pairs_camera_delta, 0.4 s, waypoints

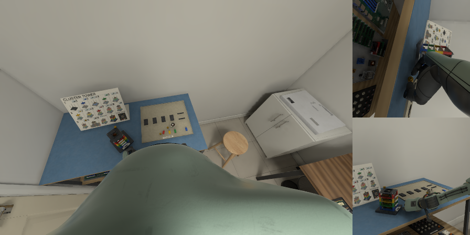R -311 265 932, 43 -31 85, -85 -44 27, 12, tips 23 34 128, 24 79 131, 8 52 89, -13 49 79. Base. Camera 941, 0 -53 -85

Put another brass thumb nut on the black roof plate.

position x=+1 y=+3 z=+3 rotation rx=-20.7 ry=-11.3 rz=+7.1 grip=+1 thumb thumb_x=+0 thumb_y=+0 thumb_z=+0 index index_x=+0 index_y=+0 index_z=+0 middle middle_x=+0 middle_y=+0 middle_z=+0 ring ring_x=+0 ring_y=+0 ring_z=+1 | base forward=+0 left=+0 turn_left=+0.0
